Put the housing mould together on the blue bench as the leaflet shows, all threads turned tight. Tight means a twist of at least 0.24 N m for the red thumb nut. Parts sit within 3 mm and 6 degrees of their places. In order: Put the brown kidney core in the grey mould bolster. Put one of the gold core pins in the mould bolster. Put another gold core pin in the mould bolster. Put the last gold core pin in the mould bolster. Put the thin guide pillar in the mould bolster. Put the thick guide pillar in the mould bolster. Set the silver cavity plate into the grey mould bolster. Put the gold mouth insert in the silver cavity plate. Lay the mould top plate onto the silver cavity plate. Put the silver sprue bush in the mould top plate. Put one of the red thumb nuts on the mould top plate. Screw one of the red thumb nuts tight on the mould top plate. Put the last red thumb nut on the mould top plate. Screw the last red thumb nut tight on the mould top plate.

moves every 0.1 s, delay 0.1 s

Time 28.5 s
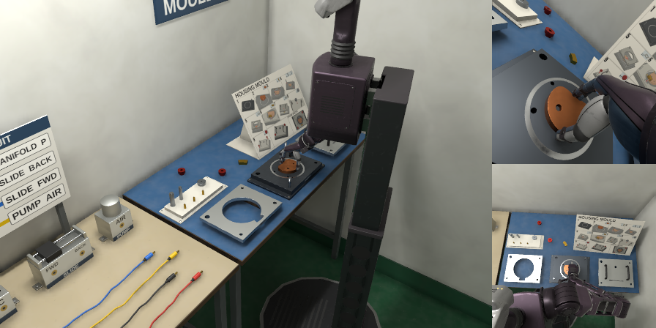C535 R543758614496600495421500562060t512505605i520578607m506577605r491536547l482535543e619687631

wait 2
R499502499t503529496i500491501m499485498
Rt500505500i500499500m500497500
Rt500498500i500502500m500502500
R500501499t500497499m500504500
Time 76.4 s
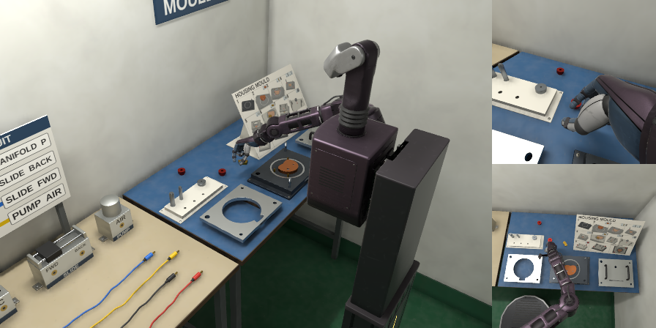C535 R486743596461585465432500574009t513524604i513555605m505537562r492533556l482533550e580685581

R451502468491519512500
R451503468492519513500
R451505468493520514500e466546460
R454507470494519513500
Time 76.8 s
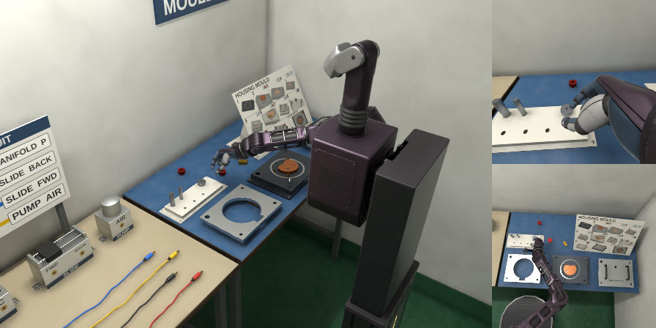C535 R465744583438572468454500589009t513524604i513555605m505537562r492533556l482533550e567704569

R458508472495517512500
R467508477497514509500
R478507484498511507500
R488505490
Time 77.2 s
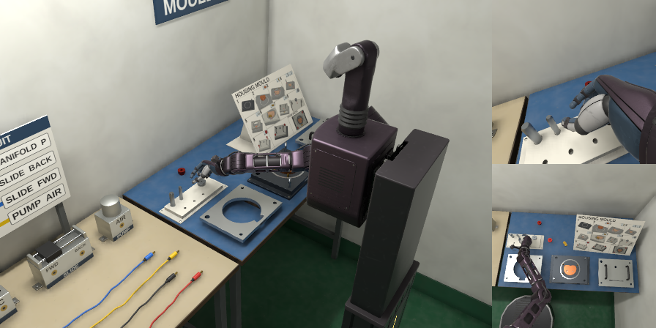C535 R448746573422559478474500596009t513524604i513555605m505537562r492533556l482533550e554715552

R495503495500503502500
hold
hold
hold
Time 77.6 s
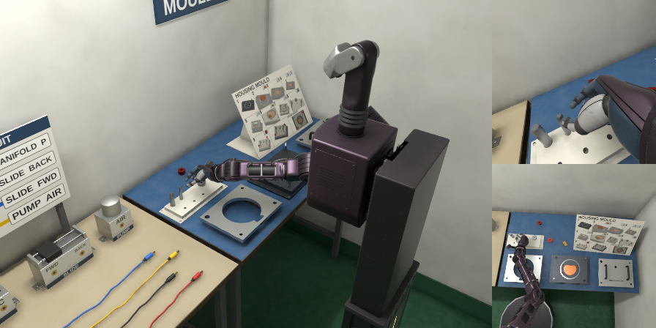C535 R446747572420557481477500597009t513524604i513555605m505537562r492533556l482533550e553716549

hold
R499501499t500495500i500505500
R498503499
R496505498
R494507497
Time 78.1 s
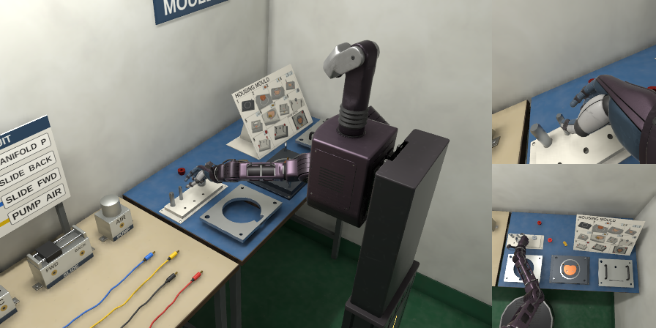C535 R445748572420557481477500597015t513520604i513559605m505537562r492533556l482533550e552716548

R492509497500500499500
R491510497
R491510497
R492509496
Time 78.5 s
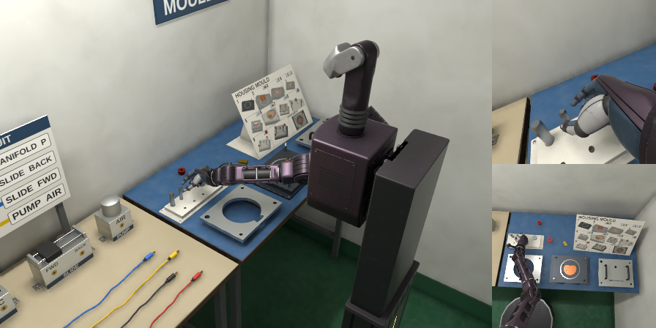C535 R441753571420558481477500597016t513519604i513560605m505537562r492533556l482533550e547715545

R494506496
R496504498
hold
hold
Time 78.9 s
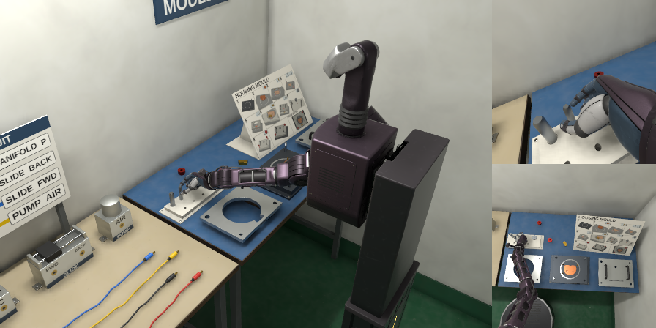C535 R439755571420557481477500597016t513519604i513560605m505537562r492533556l482533550e544715543

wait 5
R500500499
hold
hold
Rt500505500i500495500
hold
R500499498t500505500i500495500
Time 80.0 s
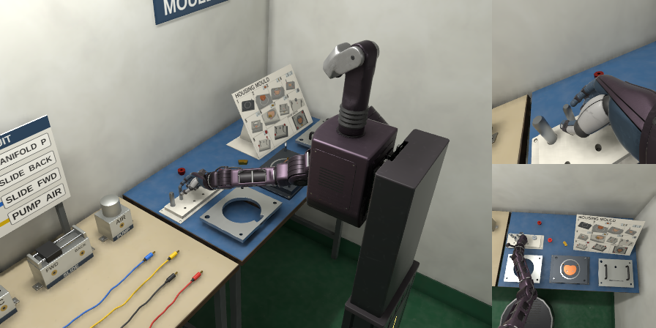C535 R440755571420558481477500597013t513521604i513557605m505537562r492533556l482533550e544715543

Rt500504500i500495500
Rt500504500i500495500
Rt500504500i500495500
Rt500504500i501495500
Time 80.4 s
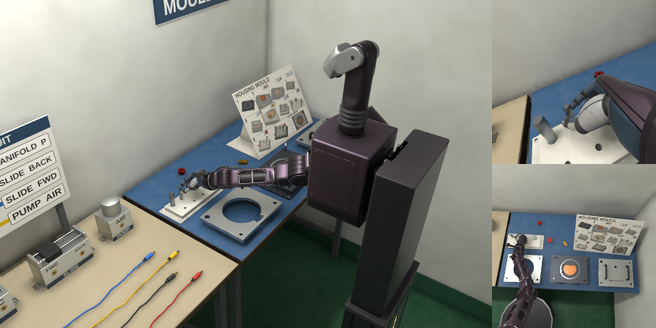C535 R439755571420558481477500597005t513527604i513551605m505537562r492533556l482533550e544715543

Ri500499500
Rt500504498i501495498m500500499
Rt500508497i501491497m500500497r500500498l500500498
Rt501508497
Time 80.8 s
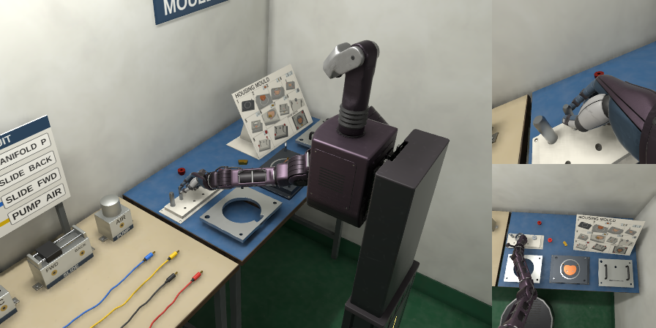C535 R439755571420558481477501597003t513528604i513550605m505537562r492533556l482533550e544715543

R500498499t501509497i501491497m500500497r500500497
R500496499m500500497l501500498
R500492499t501508498r500500498
R501489499501500500500m500500497r500500498l500500498
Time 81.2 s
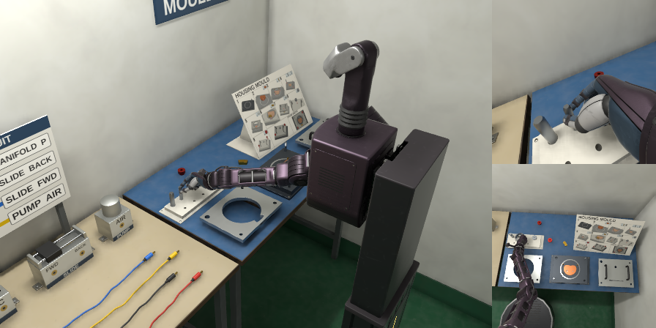C535 R439754571420558481478501597002t513528604i513549605m506537558r492533553l483533547e544715543

R505484499e509499510
R510481500500501500500m500500498r500500498l500500498e514500513
R519479503500502500500t501509497m500500498r500500498e523504515
R529480505500503500500e532507515
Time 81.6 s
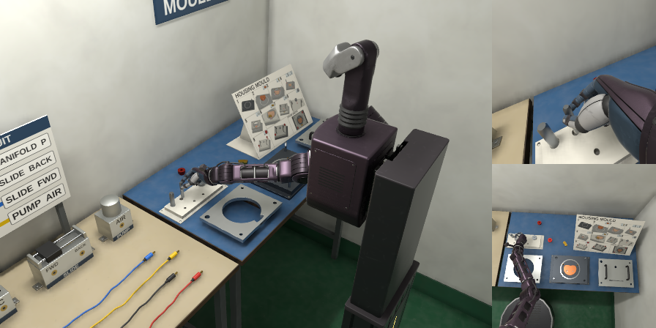C535 R442748571420558482479500598002t513528604i513549605m506537555r492533550l482533545e550715548

R540483507500504500500m500500498r500501498l500501498e541508515
R547489509500504500500e546507513
R551496510500504501500e549507510
R552500510500504501500e549505508
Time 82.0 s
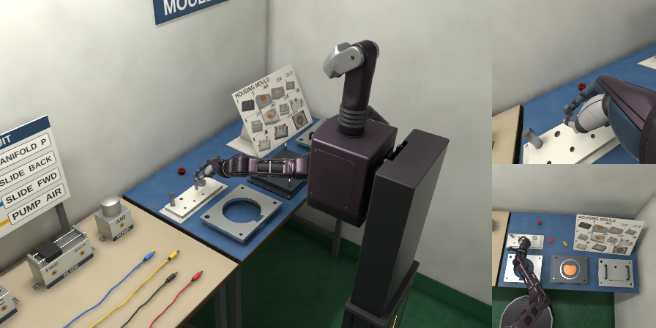C535 R459742575420558487484500599002t513528604i513549605m506537553r492534548l482534543e568718553

R547501509500504500500r499501499l500501499e545502506
R541500508501504500500e538499504
R530500506
R520500504500502500500
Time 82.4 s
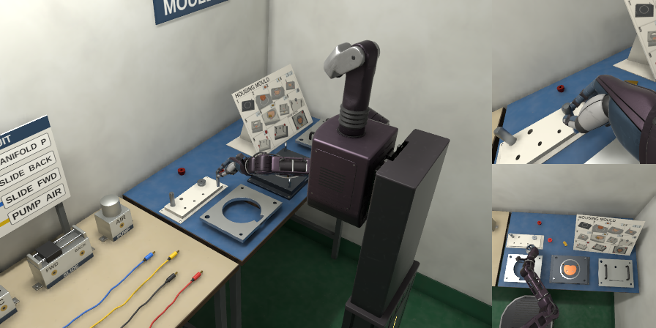C535 R478742579419558492490500599002t513528604i513549605m506537553r492535547l482535543e584718555

R509500501
R503500500r500501500
hold
hold
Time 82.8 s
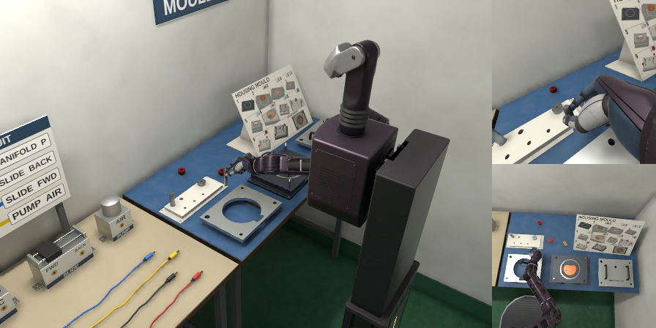C535 R481742579419558492491500600002t513528604i513549605m506537553r492535547l482535542e586718555

hold
B500499500
B500492500
B500480500
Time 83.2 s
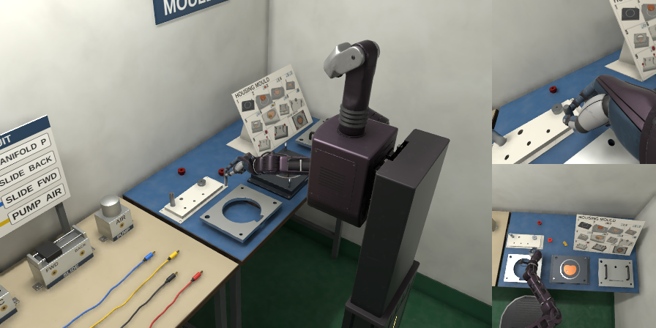C535 R481742580419558492491500600002t513528604i513549605m506537553r492536547l482535542e587718556

B500466500
B500455499
B500448499
B501446500
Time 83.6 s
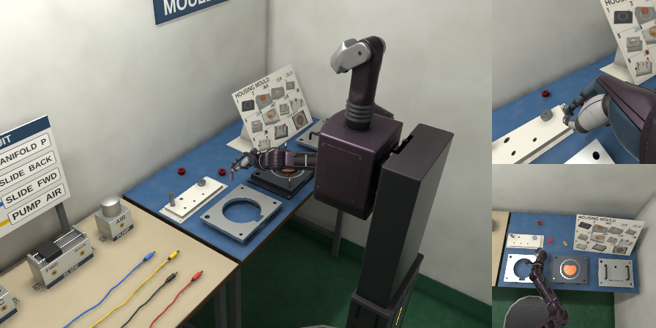C535 R490742591419558493491500600002t513528604i513549605m506537553r492536547l482535542e597718569

B501450500
B500457500
B500469499
Rt502509498 B500483500
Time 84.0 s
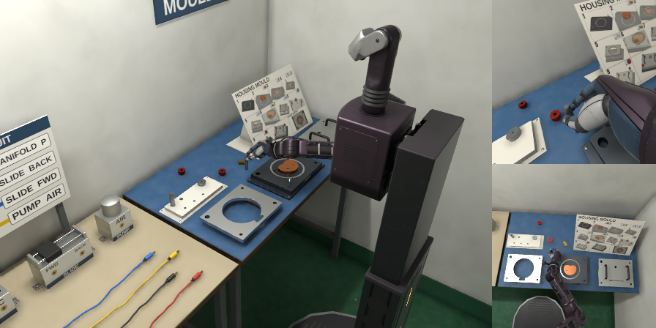C535 R502743608419558492491500600002t513528604i513549605m506537553r492536547l482535542e608718584

hold
hold
hold
hold
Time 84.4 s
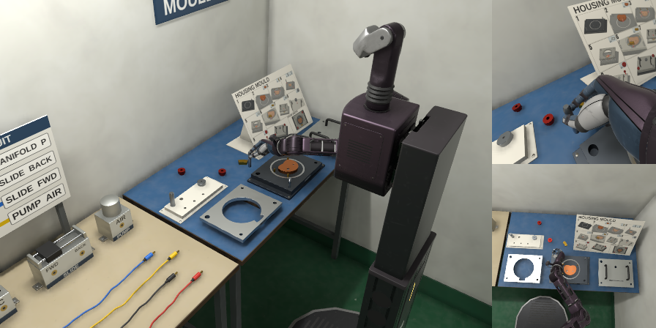C535 R503742609419558492491500600002t513528605i513549605m506537553r492536547l482535542e608718585

hold
hold
hold
hold
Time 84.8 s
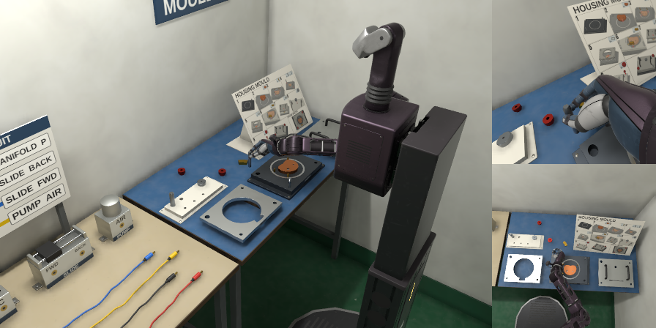C535 R504742610419558492491500600002t513528605i513549605m506537553r492536547l482535542e609718585

hold
hold
R507499501
R515499502500501500500
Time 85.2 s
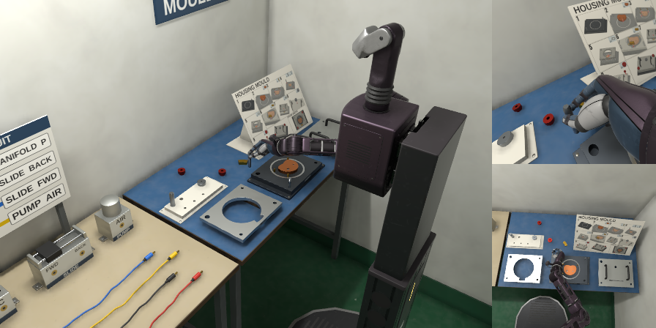C535 R504742609419558492491500600002t513528605i513549605m506537553r492536547l482535542e610718585

R528498504500502500500
R539497507500503500500
R549495509500504501500
R553494510500505501500e548480503
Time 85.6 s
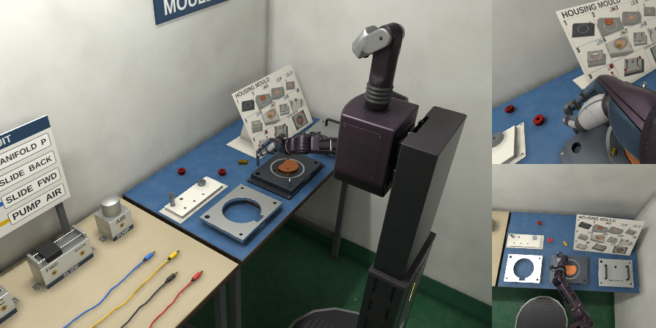C535 R517741612418558495494500600002t513528605i513549605m506537553r492536547l482535542e623715585

R555493511501505500500
R554493511501505500500
R554494511500505500500
R554496511500505500500e543467496
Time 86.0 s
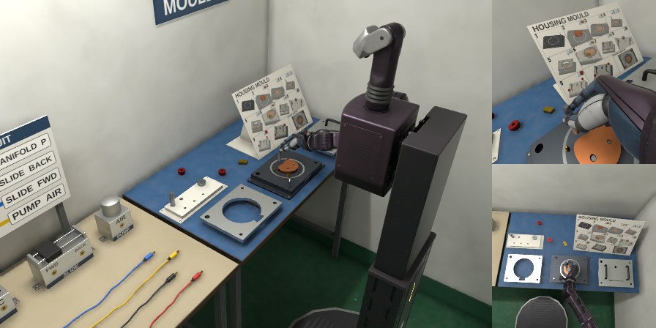C535 R539739617418557501501500600002t513528605i513549605m506537553r492536547l482535542e643704585

R553500511500505500500e540468493
R552504511500505500500e536478482
R547510510500505500500e530492471
R541514509500505500500
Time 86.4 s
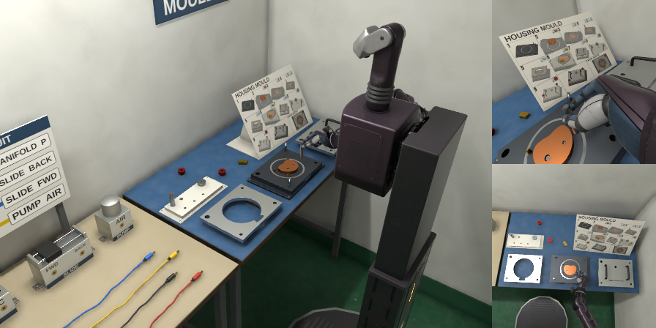C535 R561739622418557506508500600002t513528605i513549605m506537553r492536547l482535542e658694579

R530515506
R518513504501502500500
R507507502
R502502501500501500500
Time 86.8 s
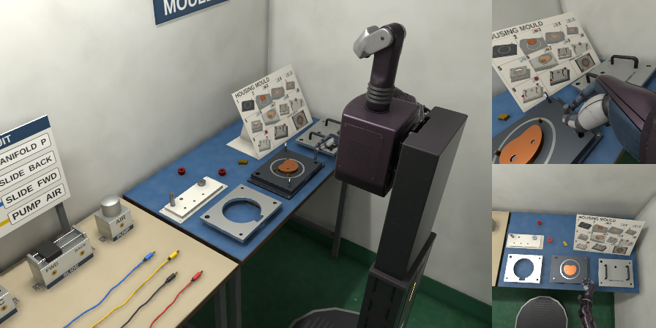C535 R572745624418557509511500599002t513528605i513549605m506537553r492536547l482535542e662696571

hold
R499500499
hold
R498501499
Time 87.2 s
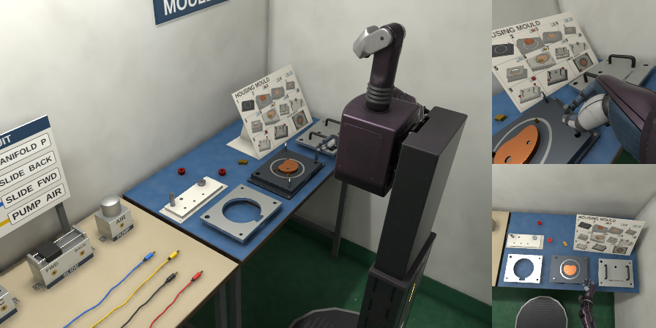C535 R573745624418557510512500599002t513528605i513549605m506537553r492536547l482535542e662696571

R498502500
R499503500
R499505500
R499506500
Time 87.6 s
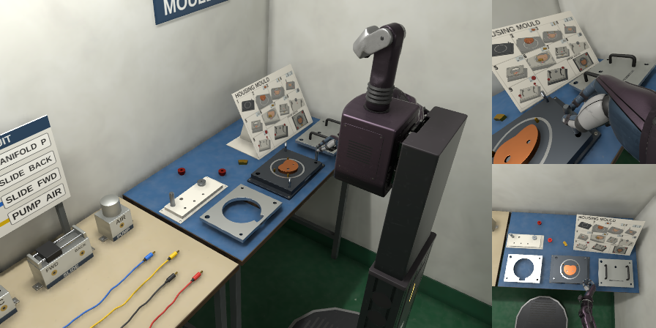C535 R572746624418557510512500599002t513528605i513549605m506537553r492536547l482535542e661697570

R498505500501500500500
R499504499
R499504499
R499503499
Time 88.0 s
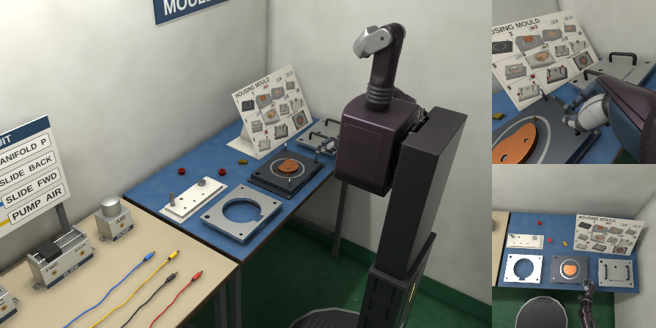C535 R572748624418557510512499599002t513528605i513549605m506537553r492536547l482535542e660699569

R499503500
hold
R499501500
hold
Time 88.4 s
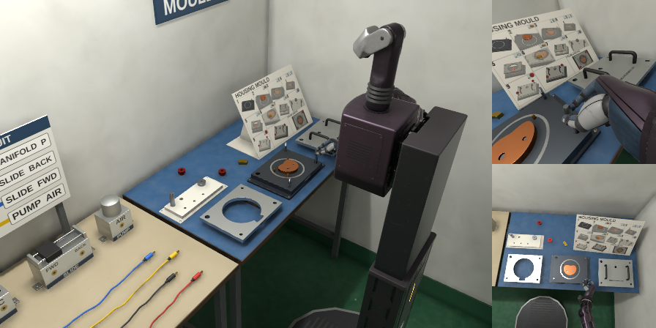C535 R572749625418557510512499599002t513528605i513549605m506537553r492536547l482535542e660700568

hold
R500500499
Rt500509497i501492498
R499500499
